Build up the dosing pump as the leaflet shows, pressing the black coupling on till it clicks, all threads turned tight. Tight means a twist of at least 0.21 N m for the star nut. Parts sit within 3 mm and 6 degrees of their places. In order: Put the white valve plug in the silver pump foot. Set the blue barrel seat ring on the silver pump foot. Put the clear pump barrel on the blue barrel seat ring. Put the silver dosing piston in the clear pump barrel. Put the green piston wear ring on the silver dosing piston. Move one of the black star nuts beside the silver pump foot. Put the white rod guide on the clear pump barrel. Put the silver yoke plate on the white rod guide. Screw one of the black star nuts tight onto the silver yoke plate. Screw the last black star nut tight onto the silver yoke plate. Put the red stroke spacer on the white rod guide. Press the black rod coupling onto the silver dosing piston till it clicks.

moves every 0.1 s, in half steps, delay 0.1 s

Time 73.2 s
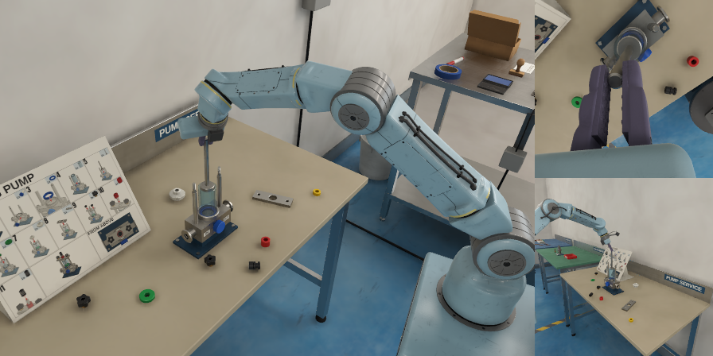C536 R468661505483589542592500538010e546598445

hold
R500510500
R500522500
R502536499
R502542499
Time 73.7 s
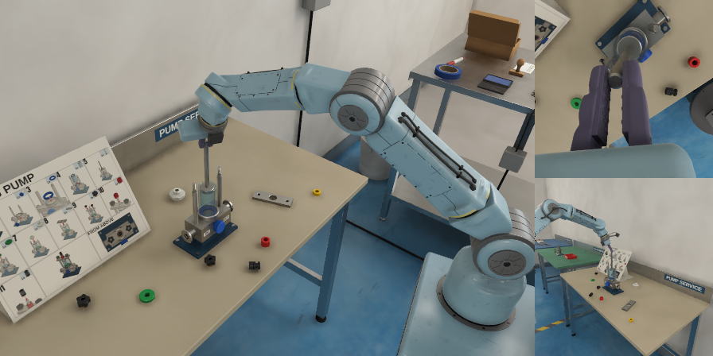C536 R468664505483589542592500538010e545599445

R501548497
R499550498
R499548498
R502542499
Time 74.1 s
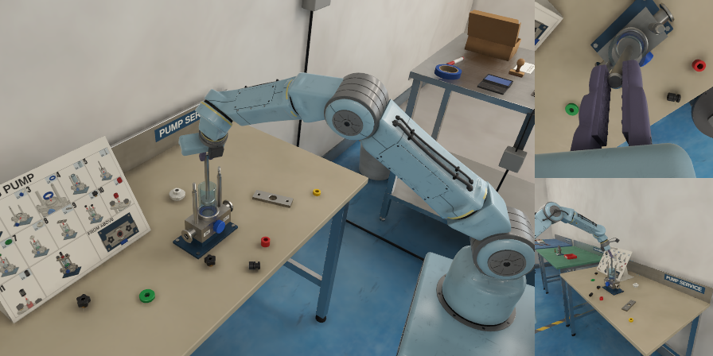C536 R468674505483589542592500538010e543602445

R502532499
R502522499
R500512500
R500506500
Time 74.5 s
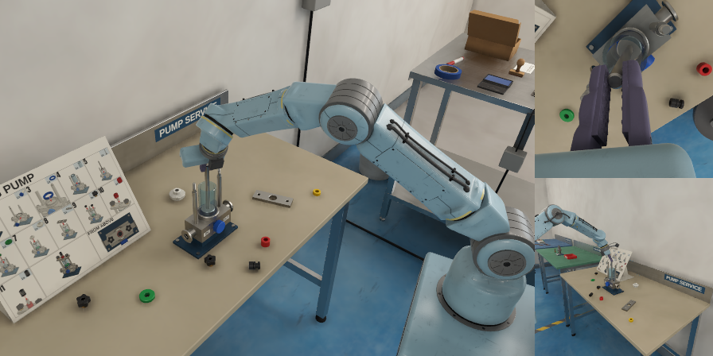C536 R468682505483589542592500538010e541605446

hold
R500506500500500500510
hold
R501504502
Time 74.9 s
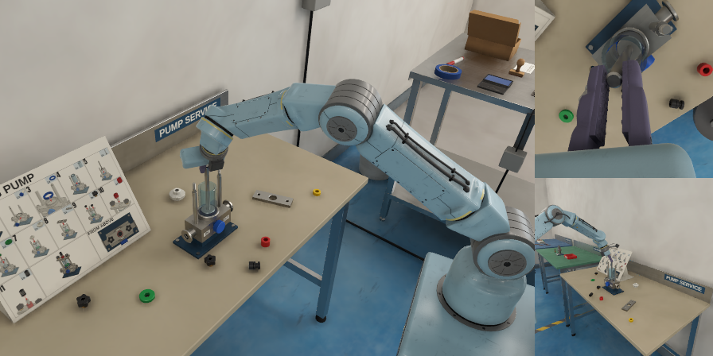C536 R468683505483589542592500538016e541605446

R503500501
hold
hold
hold
hold
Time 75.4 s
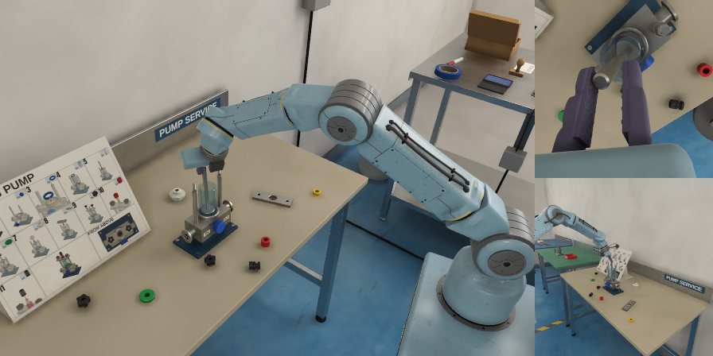C536 R468683505483589542592500538021e541605446

hold
R500492500
R501480502
R502460499498498501500
R498444496497496499500e515480494
R490438480497494499500
